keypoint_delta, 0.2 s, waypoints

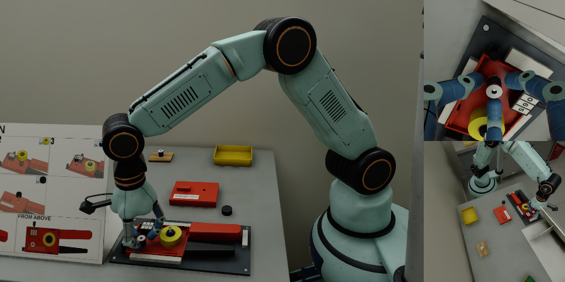R -173 473 477, -1 100 0, 14 0 99, 28, tips 0 -22 146, 19 11 147, -19 11 146. Camera 508, -1 44 90, 100 3 0

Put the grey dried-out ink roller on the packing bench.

R500500500501500505500500496t500502500i498499500m502499500
